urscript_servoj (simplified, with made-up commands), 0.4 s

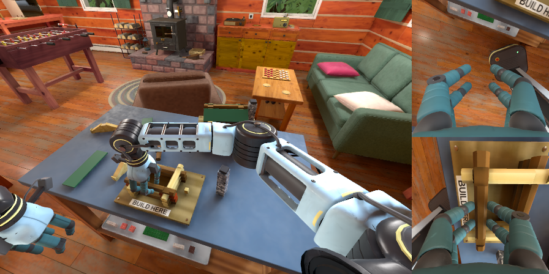R joints 78 8 -84 76 -102 91 -75, 485 27 79, 0 0 -100, 79 -62 0, 18, tips 19 -16 131, 19 18 131, -19 17 131, -19 -17 131. L joints 86 70 -84 128 -90 92 -54, 381 244 140, 0 0 -100, -37 -93 0, 31, tips 18 24 131, 19 -23 131, -19 -24 131, -19 24 131. Torso joints 666. Base. Head -23 42. Camera 131 -31 573, 68 -29 -67, -39 -92 0
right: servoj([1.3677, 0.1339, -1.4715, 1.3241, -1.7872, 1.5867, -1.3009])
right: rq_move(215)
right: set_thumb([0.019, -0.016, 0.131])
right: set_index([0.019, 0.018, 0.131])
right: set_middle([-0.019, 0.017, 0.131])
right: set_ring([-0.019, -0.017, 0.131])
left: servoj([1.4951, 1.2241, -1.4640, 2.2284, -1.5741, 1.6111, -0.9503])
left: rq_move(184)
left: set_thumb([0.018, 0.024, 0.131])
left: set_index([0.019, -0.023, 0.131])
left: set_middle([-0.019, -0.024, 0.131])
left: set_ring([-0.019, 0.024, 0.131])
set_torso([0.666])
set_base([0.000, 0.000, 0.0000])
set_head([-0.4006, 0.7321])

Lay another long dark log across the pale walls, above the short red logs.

right: servoj([1.3820, 0.1505, -1.4611, 1.3426, -1.7743, 1.6031, -1.3010])
right: rq_move(181)
right: set_thumb([0.019, -0.024, 0.131])
right: set_index([0.019, 0.025, 0.131])
right: set_middle([-0.019, 0.024, 0.131])
right: set_ring([-0.019, -0.023, 0.131])
left: rq_move(183)
left: set_index([0.019, -0.024, 0.131])
left: set_ring([-0.019, 0.025, 0.131])
set_base([0.000, 0.000, 0.0003])
